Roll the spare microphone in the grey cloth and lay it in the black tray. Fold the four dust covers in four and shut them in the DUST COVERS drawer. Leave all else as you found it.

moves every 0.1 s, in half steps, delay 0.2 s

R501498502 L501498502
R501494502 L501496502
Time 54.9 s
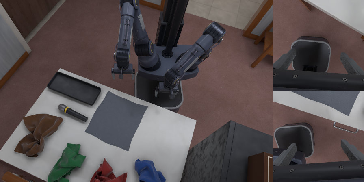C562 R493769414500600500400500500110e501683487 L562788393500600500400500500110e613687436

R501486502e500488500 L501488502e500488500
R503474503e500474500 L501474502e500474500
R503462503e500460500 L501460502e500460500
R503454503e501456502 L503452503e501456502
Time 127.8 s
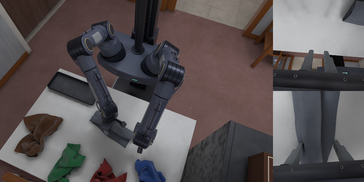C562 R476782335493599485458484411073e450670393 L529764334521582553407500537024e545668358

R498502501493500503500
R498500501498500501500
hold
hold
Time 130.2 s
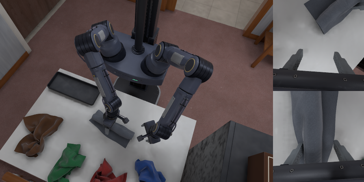C562 R476783335489597477459474412072e456668394 L525772325472594521475471593081e574665362

L493504494489524526500
L493504494489524526506
L493504494489524526500
L496504495489522526505
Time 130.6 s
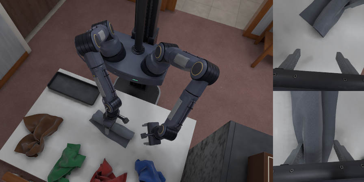C562 R476783335489597477459474412072e456668394 L524773323458589520496477597093e582670361

L494504496489524526500
L494504496489524526506
L494502496489524526500
L495502498489524526506
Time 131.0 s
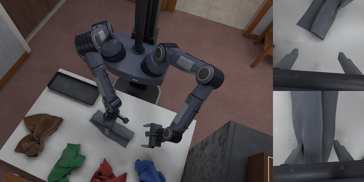C562 R476783335489597477459474412072e456668394 L523774321446582521517486598104e590677360

L495502498487524527500
L495502498489522526500
L497500497494514517500
L498500501
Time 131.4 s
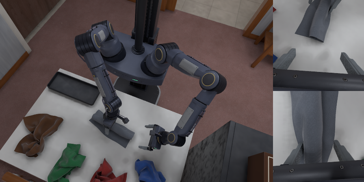C562 R476783335489597477459474412072e456668394 L523775320436572525534499594110e596686359

hold
hold
hold
hold
R500500504500500500491
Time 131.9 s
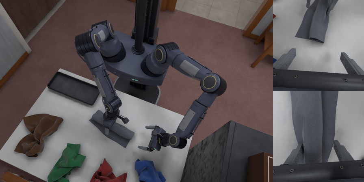C562 R476783335489597477459474412072e456668394 L523775320434571526537500593110e597688358

R501502508500502500483
R502502510
R504502509498502501475
R501502508
R500502506500502500487
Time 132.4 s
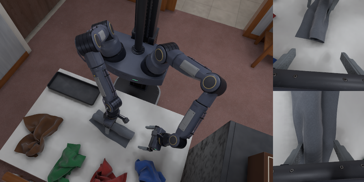C562 R476783336489597477458475413060e457667395 L523775320434571526537500593110e597688358

R500502504
R500502504
hold
R500500504500500500496
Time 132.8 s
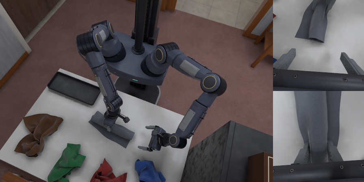C562 R477783337488597477457474413042e457667395 L523775320434571526537500593110e597688358

hold
R500502504500500500490
hold
R499502503
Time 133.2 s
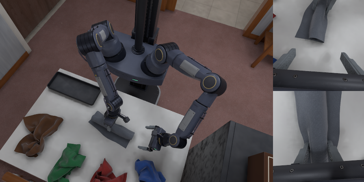C562 R477783337488597477457474413041e458667395 L523775320434571526537500593110e597688358

hold
hold
hold
R500500504505500496500
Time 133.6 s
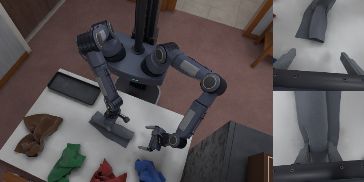C562 R477783337488597477457474413041e458667395 L523775320434571526537500593110e597688358

R500496504510500494500
R499494503514500492500
R501492504516498492500
R501492504520498490500
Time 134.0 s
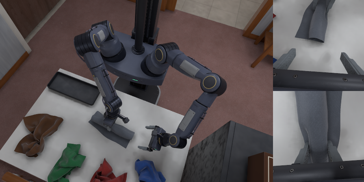C562 R477783337491598483457481412041e453669394 L523775320434571526537500593110e597688358

R500492504523500487500
R500494504523500487500
R500494504523500489500
R501496504525500488500
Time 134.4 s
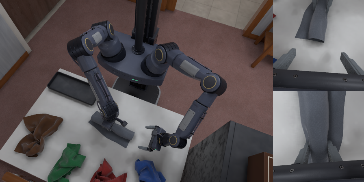C562 R477782338500600498456498410041e446674392 L523775320434571526537500593110e597688358

R500494504523500489500
R500494504523500489500
R500494504523500489500
R501496504525500488500
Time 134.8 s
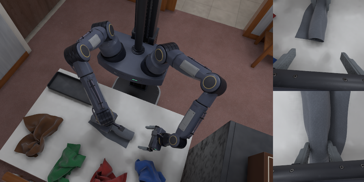C562 R477781338508598516457517411041e442681389 L523775320434571526537500593110e597688358

R500496504525500488500
R500496504523500489500
R500498504523500489500
R500500504523500489500
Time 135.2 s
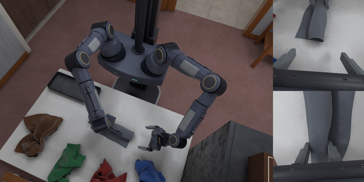C562 R477780339516593533459536416041e442690385 L523775320434571526537500593110e597688358

R500500504523500489500
R500500504523500489500
R501502502525500488500
R501502502525500488500
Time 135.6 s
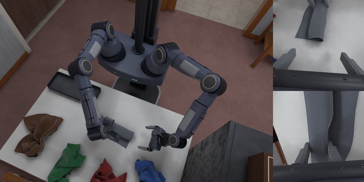C562 R477780339523585548463553424041e444701381 L523775320434571526537500593110e597688358

R500500504522500489500
R500498506514500492500
hold
R500498504
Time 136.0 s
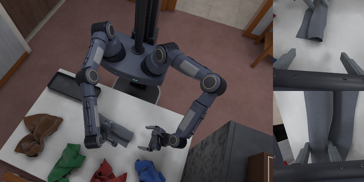C562 R478781339529575560467567433041e450715379 L523775320434571526537500593110e597688358

hold
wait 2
R500498506489500504500
R502498510478500511500
R503496512473500513500
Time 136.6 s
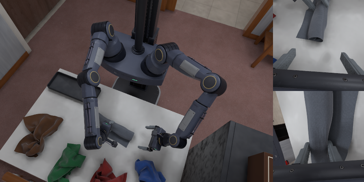C562 R478781339529575560467567433041e449713379 L523775320434571526537500593110e597688358

R503500514475500512500
R503500512475500512500
R503500514475500512500
R501502514473500513500
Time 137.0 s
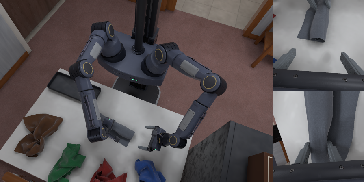C562 R479781341522587545462550422041e443696383 L523775320434571526537500593110e597688358

R501504514475500512500
R503504514475500512500
R504504516475500512500
R503502514475500512500
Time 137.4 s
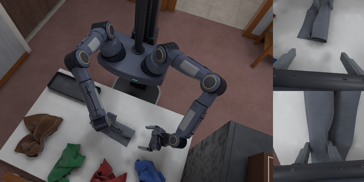C562 R479781343513595528458531414041e442683388 L523775320434571526537500593110e597688358

R503502514475500512500
R503502514475500512500e516464518
R503502514475500512500e521462520
R503502512475500512500
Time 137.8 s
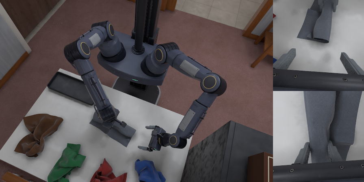C562 R480782345504599509456510411041e445674392 L523775320434571526537500593110e597688358

R503502512475500512500
R503502512475500512500
R503502514475500512500
R503504514477500511500
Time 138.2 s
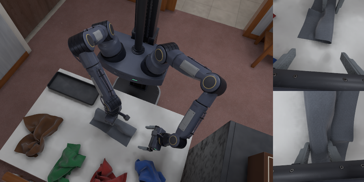C562 R481783347496599491456490411041e453666396 L523775320434571526537500593110e597688358

R503504512478500511500
R501502508486500508500
hold
hold
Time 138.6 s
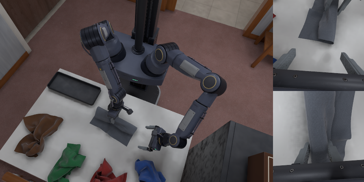C562 R481783349488596475458472414041e466661400 L523775320434571526537500593110e597688358

hold
hold
R499500503502500499500
R499500503504500499510
R499500503503500497503
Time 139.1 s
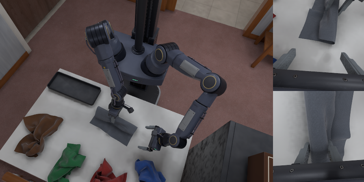C562 R482783349487595473458470414041e467660400 L523775320434571526537500593110e597688358

R499498503503500497525
R499496503
R500492500502500499500
R499476498496500501500
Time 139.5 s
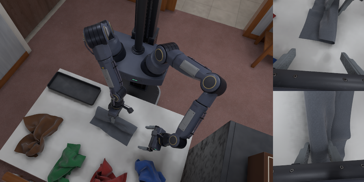C562 R481783349488596476458473413049e464661400 L523775320434571526537500593110e597688358

R496460495489500504500
R496448495484500508500
R496452495486500508500
R499468496491500504500
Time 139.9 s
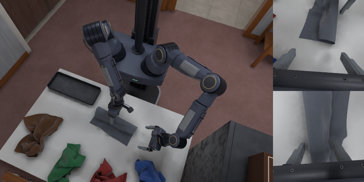C562 R481778348487595471459468415066e467656404 L523775320434571526537500593110e597688358

hold
hold
R499498503
R499498503496500501478
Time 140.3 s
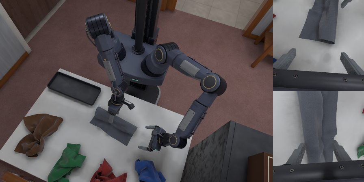C562 R481772347484593466460463416066e468654407 L523775320434571526537500593110e597688358

R499498498486502508500
R500498494475500514460
R503494492468500517464
R502494493465500516460
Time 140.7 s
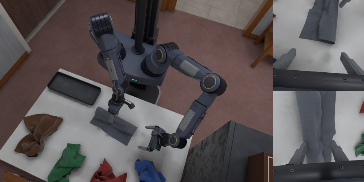C562 R481772346479589458461453420043e478654410 L523775320434571526537500593110e597688358

R498494494467500515471e695562574
R491492499474502515500e620550547
R493494494478502511500e527520504
R496504489486500503500e478502472
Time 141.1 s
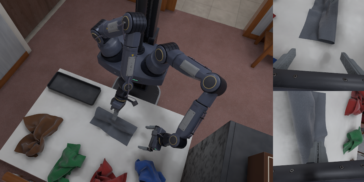C562 R481771345470575441468434432000e511662422 L523775320434570526537500593110e597688358

R494516485e475508465
R491528482
R489536478
R487540477
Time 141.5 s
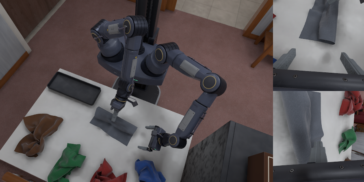C562 R480774342469571437469429436000e507664416 L523775320434571526537500593110e597688358

R487536479
R490526485
R496516495
R503508507
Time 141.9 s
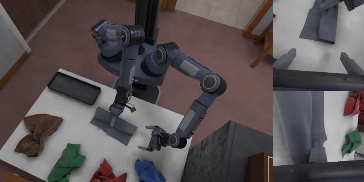C562 R477781337469571437469429436000e504669408 L523775320434571526537500593110e597688358

R507500519
R510496524e514496514
R510494526
R510492526
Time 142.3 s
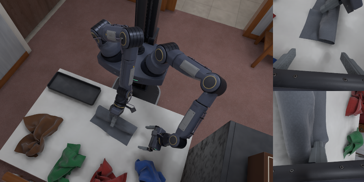C562 R479782339469571436469429436000e504669408 L523775320434571526537500593110e597688358

R510488526
R508488527
R510488524
R510488524
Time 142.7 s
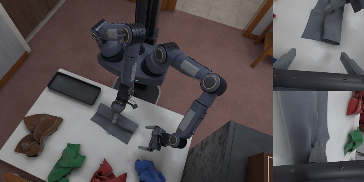C562 R481780344469571437469429436000e506667412 L523775320434571526537500593110e597688358

R512488525
R510488526
R510490526
R509492522e514494520
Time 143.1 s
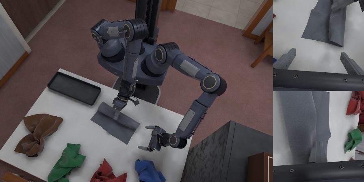C562 R483778349469571436469429436000e508664416 L523775320434571526537500593110e597688358

R506492521
R505492519
R506494515
R506496515
